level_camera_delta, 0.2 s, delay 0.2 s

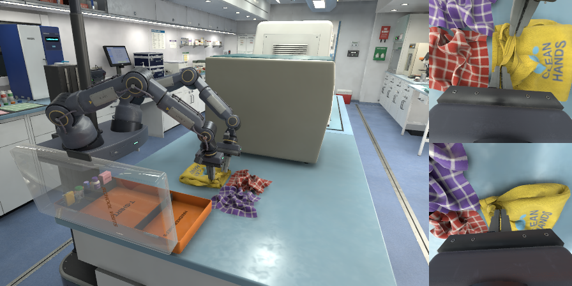R -4 535 1042, 8 97 21, -92 0 39, 3. L 55 539 1119, -18 88 -43, -92 0 38, 3. Base. Camera 579, 1 34 94, 100 -2 0

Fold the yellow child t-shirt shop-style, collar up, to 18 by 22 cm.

R501494500500499500503 L500496500500500500497 B500500500
